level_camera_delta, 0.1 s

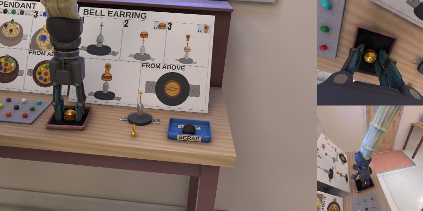R -220 399 854, 0 100 0, 100 0 0, 41. Camera 425, 2 40 92, 100 -5 0

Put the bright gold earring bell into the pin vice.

R500500500500500500484
